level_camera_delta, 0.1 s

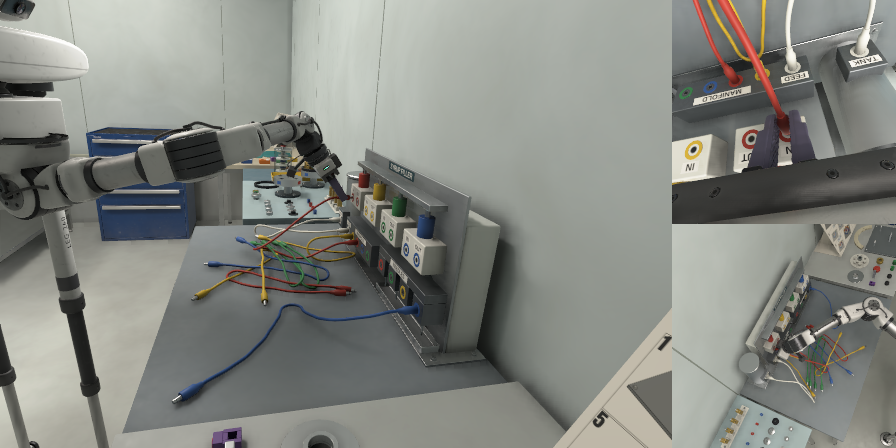R 32 268 1056, 55 83 11, -21 1 98, 13. Base. Camera 1240, 2 32 95, 100 -5 0

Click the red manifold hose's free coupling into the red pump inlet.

R507500501500500498487 B500500500
